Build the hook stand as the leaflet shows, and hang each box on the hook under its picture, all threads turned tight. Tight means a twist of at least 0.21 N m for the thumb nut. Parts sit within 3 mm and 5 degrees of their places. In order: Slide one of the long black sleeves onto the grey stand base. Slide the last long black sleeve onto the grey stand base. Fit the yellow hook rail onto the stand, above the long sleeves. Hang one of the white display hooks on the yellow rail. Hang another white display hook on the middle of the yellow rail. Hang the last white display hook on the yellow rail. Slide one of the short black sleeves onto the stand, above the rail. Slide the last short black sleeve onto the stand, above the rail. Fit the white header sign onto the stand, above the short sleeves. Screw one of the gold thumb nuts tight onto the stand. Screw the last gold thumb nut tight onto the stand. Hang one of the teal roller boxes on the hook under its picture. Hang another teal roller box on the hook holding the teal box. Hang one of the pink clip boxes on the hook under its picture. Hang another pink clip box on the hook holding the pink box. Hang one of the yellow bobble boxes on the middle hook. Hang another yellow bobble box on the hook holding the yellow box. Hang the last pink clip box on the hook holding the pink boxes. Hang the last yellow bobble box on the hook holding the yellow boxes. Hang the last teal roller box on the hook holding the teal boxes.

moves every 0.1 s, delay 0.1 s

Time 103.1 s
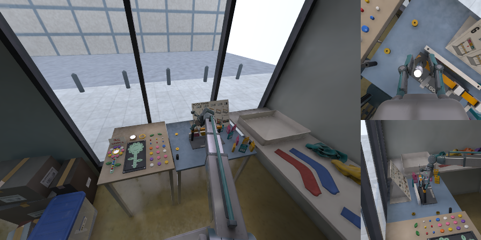C537 R529672456459586532561500579036e550625413

R513473488
R516466485
R510472475499498499506
R500487461499494498500
R487506447498489497500
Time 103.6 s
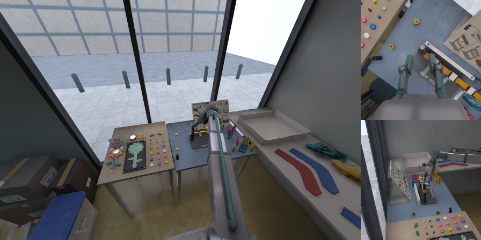C537 R534662449459586531561500580037e554616408

R474525440499484498500
R465538439499480498500
R459547441499478499500
R457551444500477501500
R456553446500477503500
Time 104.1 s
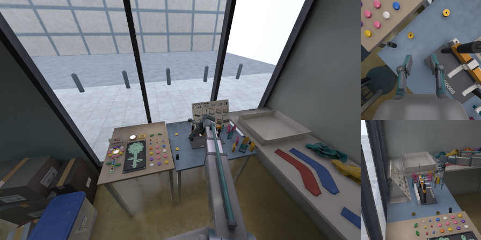C537 R522674426456588520540499592042e547623391

R457552450501477506500
R459549455501479508500
R466542463501482508500
R475531473501487507500
R484520483501492505500
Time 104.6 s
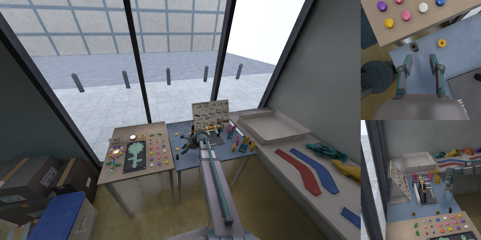C537 R505694407444583506511500599042e538643379

R492510491500496503500
hold
R499501499
hold
hold
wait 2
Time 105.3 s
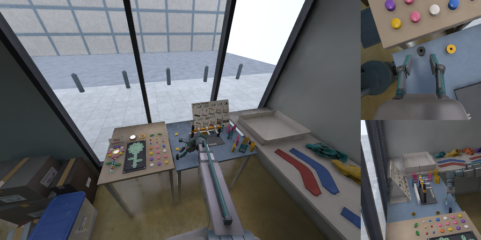C537 R502698404441581503506500600042e536648377

R492511501
R485522502
R480529502
R480528502
R486519501
hold
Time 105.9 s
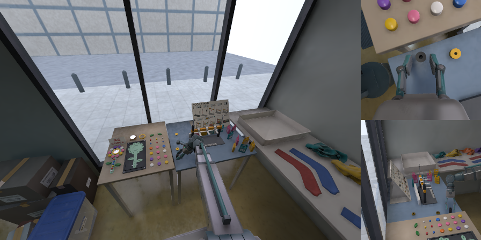C537 R497706404441581503506500600042e532655378

R497504500
R499501500500500500460
R500500500500500500460
R500500500500500500460
R500500500500500500462
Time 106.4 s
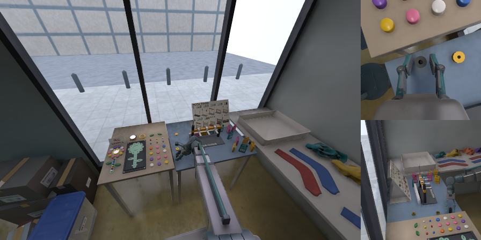C537 R495708404441581503506500600038e530657378

hold
hold
hold
hold
hold
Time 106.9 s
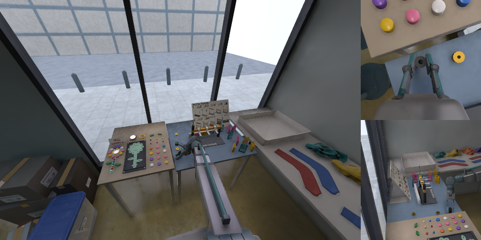C537 R495708404441581503506500600022e530657378

hold
R502487502
R507473505500502500500
R523460515500504500500
R541454526500506500500
R555453536500507500500
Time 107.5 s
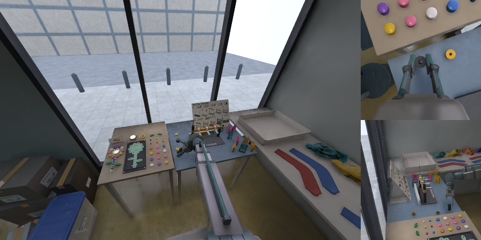C537 R499700407442581505508500600022e532651379

R561454540500506499500
R564456542500505499500
R565457543500505499500
R566458543500504500500
R567459543500504500500
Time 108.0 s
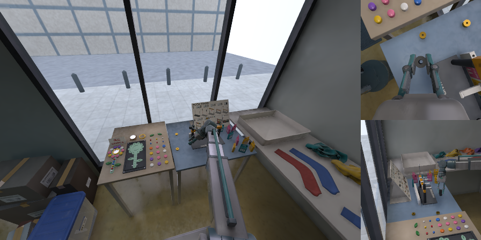C537 R524681424443581510516500599022e552635392

R567461543500504500500
R567461543500504500500
R567461543500504500500
R567461543500504500500
R568461543500505500500
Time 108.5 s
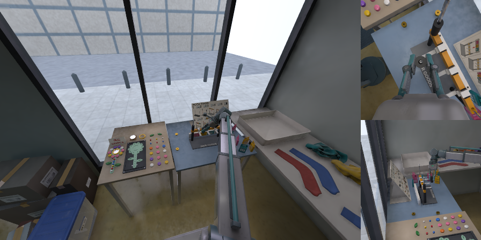C537 R552664442443581513522500598022e575621409

R568462543500505500500
R568462544500505500500
R567463543500504501500
R564464541501504501500
R558468537501503500500
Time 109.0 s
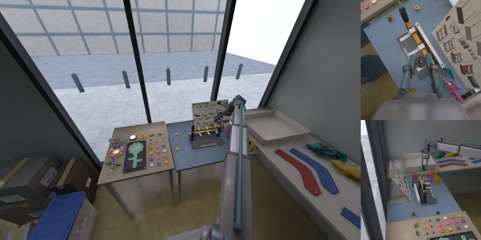C537 R580649460444581516528501596022e600607426

R545475528501503500500
R532482520
R517490511
hold
hold
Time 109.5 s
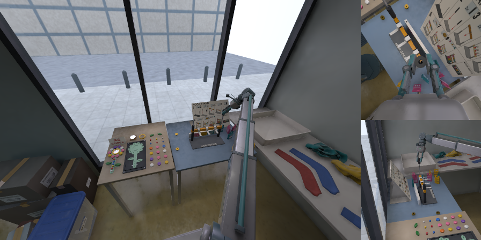C537 R595640469444581518531500595022e616598436

hold
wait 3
R500503500
R500505500
R500508500
R500509500
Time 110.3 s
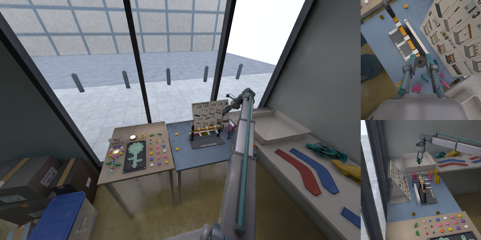C537 R595641470444581519531500595022e617599436

R500511500
R500512500
R500512500
R500510500
hold
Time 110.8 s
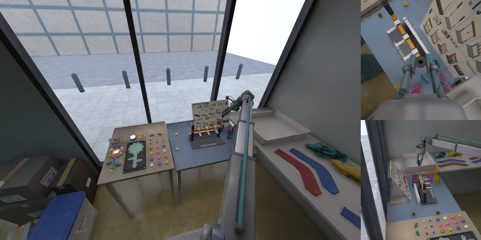C537 R595646470444581519531500595022e617603436

R500503500
hold
hold
R500500500499500500500
hold
hold
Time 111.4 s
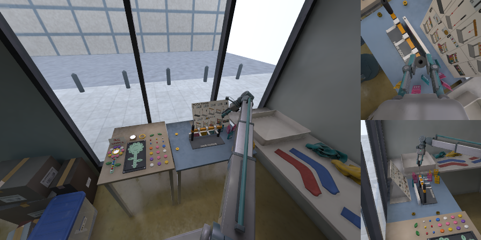C537 R595647470444581518531500595022e617604436

hold
R500512500
R500525500
R500539500
R500547500
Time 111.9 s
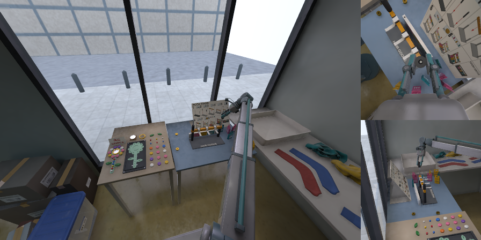C537 R595651470444581518531501595022e617607437

R500551500
R500551500
R500540500
R500526500
R500514499
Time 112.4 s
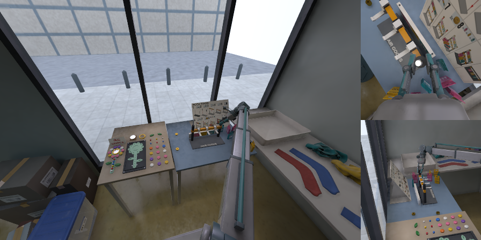C537 R595670470444581518531501595022e617624437

hold
R500502500
hold
hold
R500500500
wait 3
R500500500500500500514
hold
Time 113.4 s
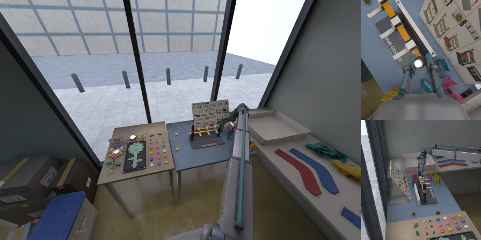C537 R595672470444581518531500595022e617627437

hold
hold
hold
hold
R503496499
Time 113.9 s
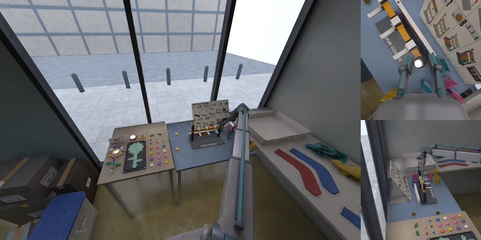C537 R595672470444581518531500595036e617627436

R509487497
R518473493500500499500
R528455487500499499500
R527444479499496497500
R511440468498490493500
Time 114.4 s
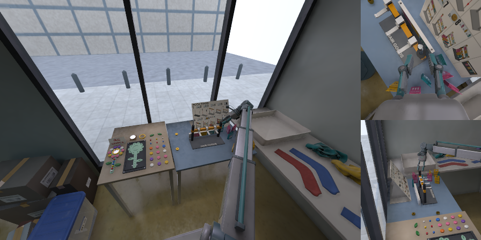C537 R601663467445581518531500595036e621620435

R486451464497483488500
R457475474497476483500
R440501492498473480500
R433523511498475479500
R434536524500479478500
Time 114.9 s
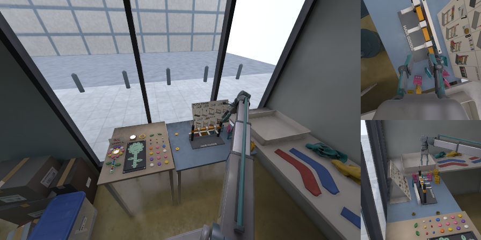C537 R590650458460591502504499600036e608602432

R438543532501484477500
R441544536502486478500
R447543535503489479500
R455537531503491482500
R466528523503493487500
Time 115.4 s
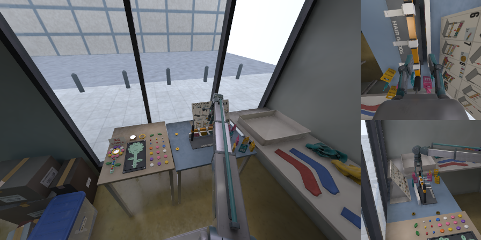C537 R566667470490599498482500598036e571611446

R478518515502496491500
R489509508
R496504503501499498500
hold
R499501500
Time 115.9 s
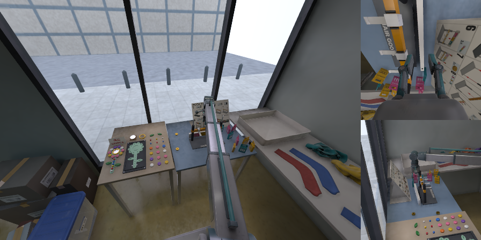C537 R559673476500600500477500597036e556618451

hold
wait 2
R500515500
R500531501
R500550501
R499559501
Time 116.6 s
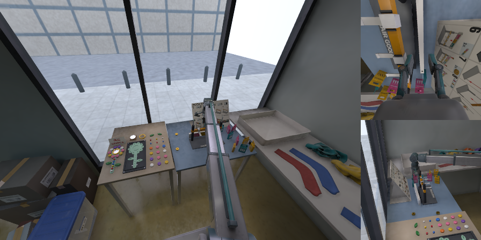C537 R559679476500600500477500597036e556621451

R499559500
R499553500
R500545500
R500537500
R500524500
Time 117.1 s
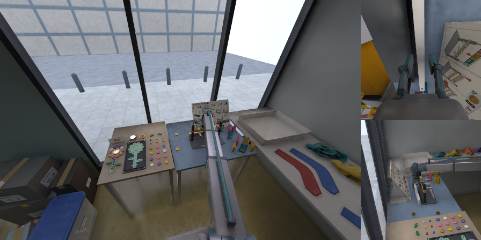C537 R558701476500600500477500597036e556641451

hold
hold
R500501500500500500464
hold
hold
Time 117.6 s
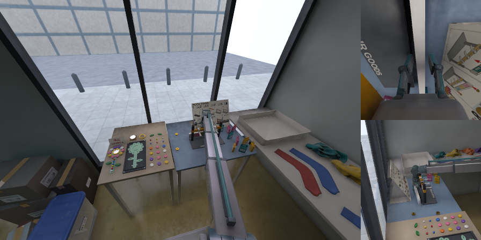C537 R558706476500600500477500597036e556646451

hold
hold
hold
hold
hold
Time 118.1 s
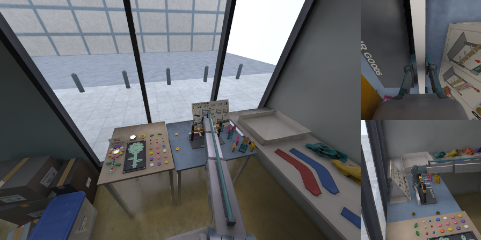C537 R558706476500600500477500597017e556646451

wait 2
R500485500
R500468500
R501443501500499500500
R502424503
R503413505500497501500
